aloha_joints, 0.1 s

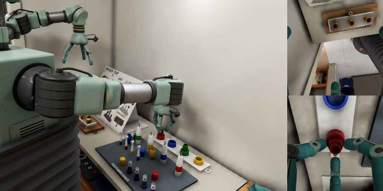R joints 83 27 -95 60 -121 95 55, 629 -232 65, 1 0 -100, -65 76 -1, 32, tips 0 -24 146, 21 12 146, -20 12 146. L joints 113 36 -100 71 -116 124 -98, 577 271 337, 0 0 -100, 0 -100 0, 142, tips 0 82 147, 71 -41 147, -71 -41 147. Torso joints 377. Base. Camera -285 -644 593, 81 47 -34, 52 -85 7
[1.981, 0.621, -1.747, 1.240, -2.031, 2.160, -1.708, 1.00, 0.000, 0.082, 0.147, 0.071, -0.041, 0.147, -0.071, -0.041, 0.147, 1.443, 0.472, -1.656, 1.044, -2.105, 1.653, 0.953, 0.23, 0.000, -0.024, 0.146, 0.021, 0.012, 0.146, -0.020, 0.012, 0.146, 0.377, 0.000, 0.000, 0.000]

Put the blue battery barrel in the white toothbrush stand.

[1.982, 0.622, -1.747, 1.243, -2.031, 2.160, -1.707, 1.00, 0.000, 0.082, 0.147, 0.071, -0.041, 0.147, -0.071, -0.041, 0.147, 1.560, 0.508, -1.677, 1.161, -2.085, 1.752, 0.891, 0.28, 0.000, -0.028, 0.146, 0.024, 0.014, 0.146, -0.024, 0.014, 0.146, 0.377, 0.000, 0.000, 0.000]
